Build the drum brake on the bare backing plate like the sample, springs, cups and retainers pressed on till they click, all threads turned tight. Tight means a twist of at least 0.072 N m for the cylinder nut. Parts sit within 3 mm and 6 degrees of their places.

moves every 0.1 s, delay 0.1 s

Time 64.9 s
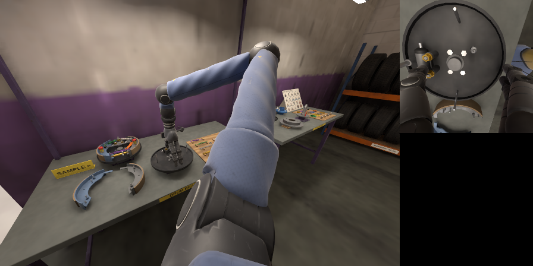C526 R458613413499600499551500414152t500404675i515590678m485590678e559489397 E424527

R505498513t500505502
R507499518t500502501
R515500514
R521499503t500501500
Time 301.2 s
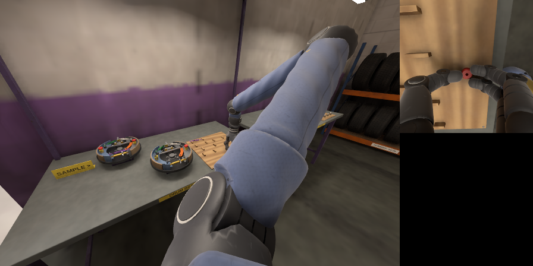C526 R553637447500600499541500409012t500481658i515516660m485515660e595484368 E424527

hold
R499490499m500498499
R498480499t500503498e499496497
R492472497e498492495
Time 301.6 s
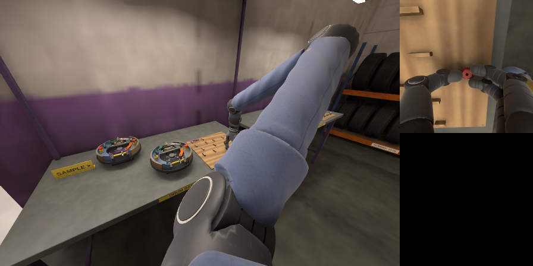C526 R552634447500600499541500409012t500481658i515516660m485515660e595482366 E424527

R483469494i500496498e495490496
R468473489500499500500e491491501
R455478485500497500500t500504499e489494506
R447480483500497500500m500497499e487495510
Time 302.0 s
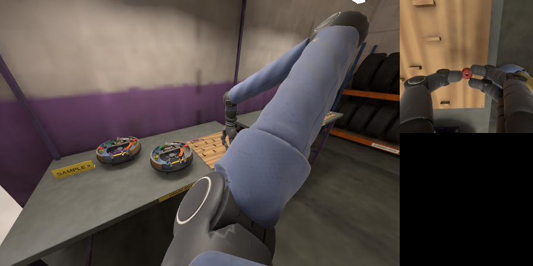C526 R543623444500600500542500409012t500481658i515516660m485515660e593478364 E424527

R445480482499497500500t500504498e486496512
R444479481499496500500t500505498i500495498m500496499
R445479481499496501500
R444479480500496501500
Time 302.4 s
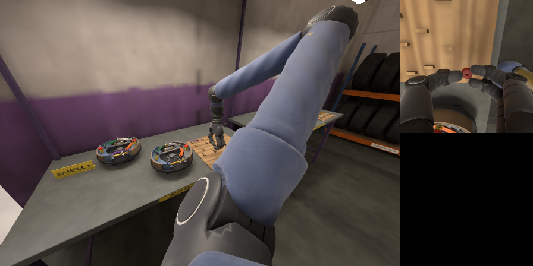C526 R520615436501600500547499412012t500481659i515516660m485515660e588474366 E424527

R444480481500495501500
R444482481499495500500
R443484481499495501500
R442489480499495501500
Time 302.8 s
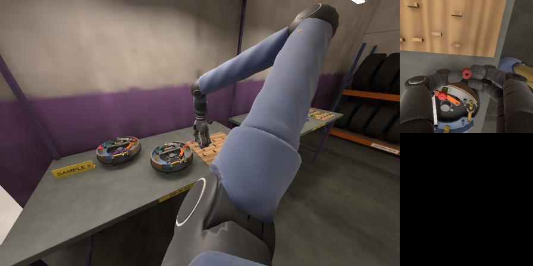C526 R493606427500600500554500416012t500481659i515516660m485515661e577472373 E424527

R443492480500496501500
R443496480500496501500
R442497480499496501500
R442497480499496501500
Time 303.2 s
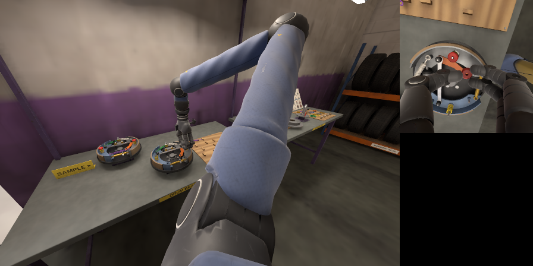C526 R468604419500600499559499419012t500481659i515516660m485515661e564475385 E424527

R444497480500496500500
R447497481500496501500
R451498482500497501500
R459498485
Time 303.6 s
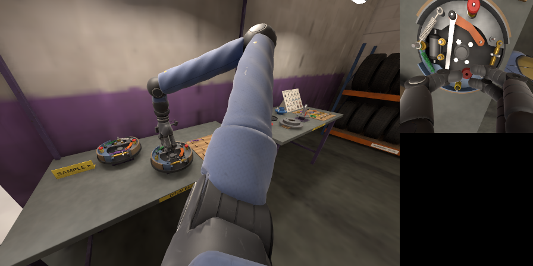C526 R448604412501600500563499422012t500481659i515516660m485515661e551478393 E424527

R467500487500499501500
R478504490
R487507494499499501500
R494504497
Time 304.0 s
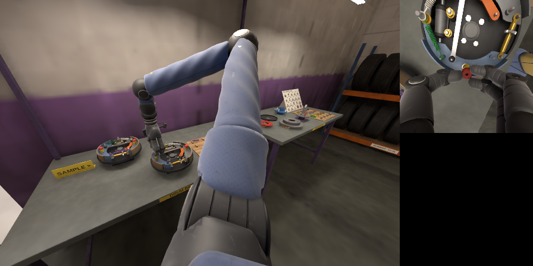C526 R435605407501600500564499423012t500481659i515516660m485515661e538480399 E424527

hold
hold
hold
hold
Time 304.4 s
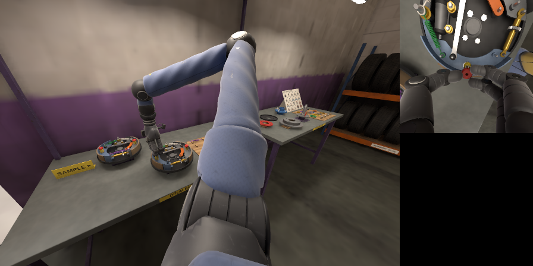C526 R434606407500600499565499424012t500481659i515516660m485515661e537482400 E424527

hold
R502499499
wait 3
R501499499
R501500498
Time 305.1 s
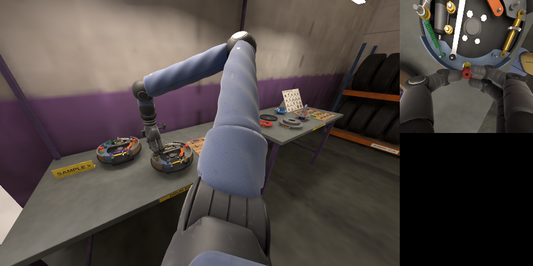C526 R435606407500600499565499424012t500481659i515516660m485515661e537482400 E424527

R501501498
R501503498
R501504499
R501504499
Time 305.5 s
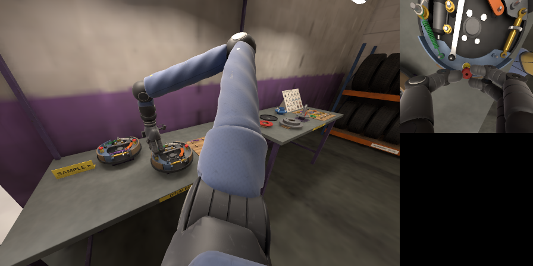C526 R435608407500600499565499424012t500481659i515516660m485515661e537483401 E424527

R501497498
hold
hold
hold
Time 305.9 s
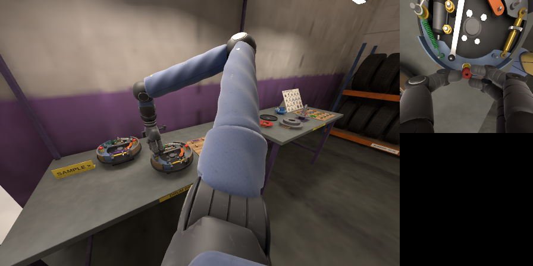C526 R435608407500600499565499424012t500481659i515516660m485515661e537482400 E424527

R500499499
hold
hold
R501496499
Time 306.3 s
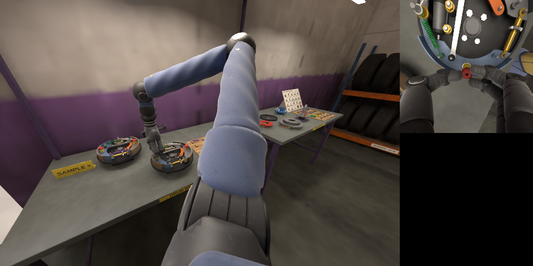C526 R435608407500600499565499424012t500481659i515516660m485515661e537482400 E424527

R501495499
hold
hold
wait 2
R500498498
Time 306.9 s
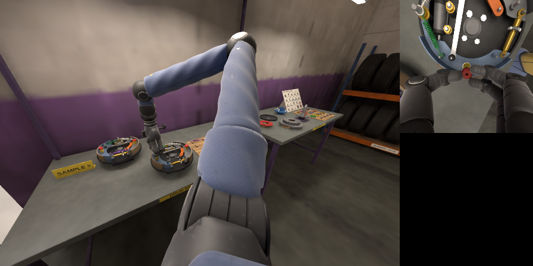C526 R435607407500600499565499424012t500481659i515516660m485515661e537482400 E424527

hold
R500501499
R501503499
R501504499
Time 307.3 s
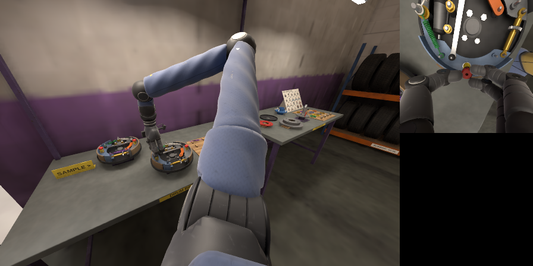C526 R435608407500600499565499424012t500481659i515516660m485515661e537483401 E424527

R501503498
R500504498
R500503498
hold
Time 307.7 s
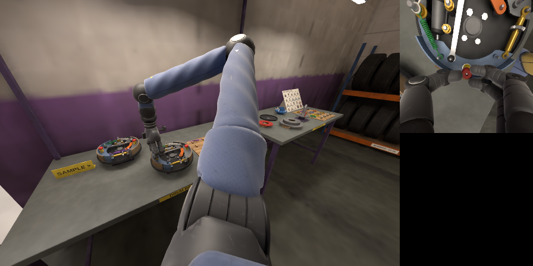C526 R435610407500600499565499424012t500481659i515516660m485515661e537483401 E424527

R501498499
hold
R500499498
hold
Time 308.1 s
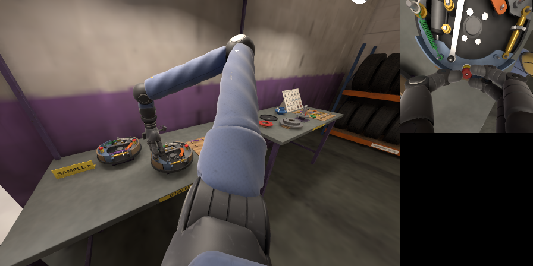C526 R435610407500600499565499424012t500481659i515516660m485515661e537484401 E424527

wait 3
Rt500509495i500491495m500493496
Rt500515492i500487492m500488493
Rt500517490i500484491m500486492
Rt500518489m500485491
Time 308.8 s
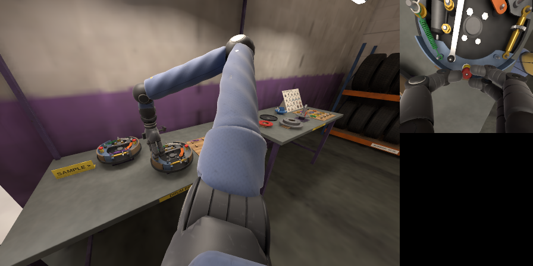C526 R435610407500600499565499424012t500481659i515516660m485515661e536484401 E424527

hold
hold
R500501498
R500504498
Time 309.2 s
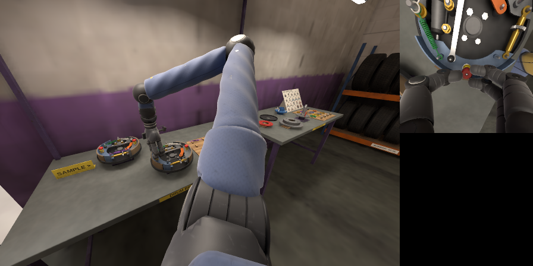C526 R435610407500600499565499424011t500481659i515516660m485515660e536484401 E424527

R500507498
R500510498
R500512498500500500500
R500512498
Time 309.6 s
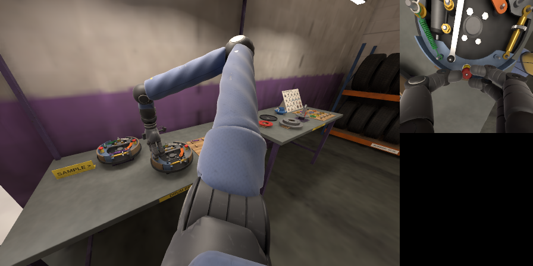C526 R434611407500600499564500424012t500481659i515516660m485515660e536484402 E424527

hold
hold
R500506498t500510495i500492497m500492497
R500500498t500500501i500499500m500499500
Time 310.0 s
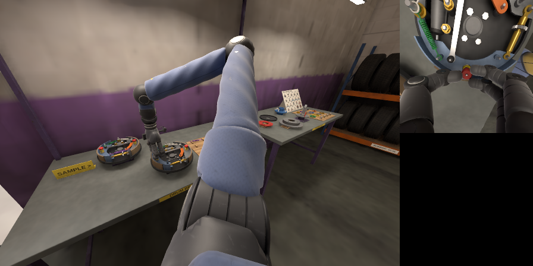C526 R434611408499600500565500424012t500481658i515516659m485515659e536485403 E424527

Rt500498500i500501500m500501500
R500500498t500497500i500503500m500503500
Rt500496500m500503500
Rt500498500i500502500
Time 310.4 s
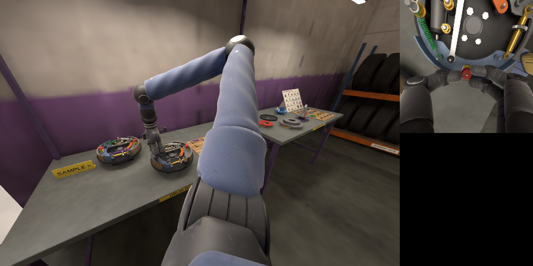C526 R435611407500600499565499424016t500479658i515518659m485516660e536484402 E424527

Ri500502500m500503500
R501496498t500501500
R501489499i500501501
R502481502
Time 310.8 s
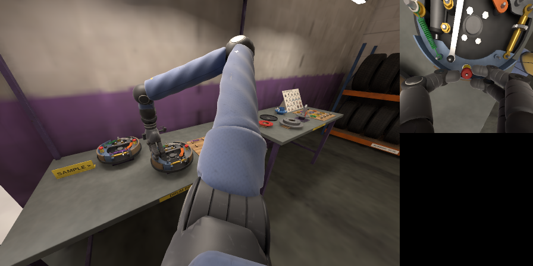C526 R435610407500600499565499424019t500478658i515520659m485519660e537484401 E424527

R510481512m500501500
R518486524500501500500
R526493536500502500500
R531498544500503500500
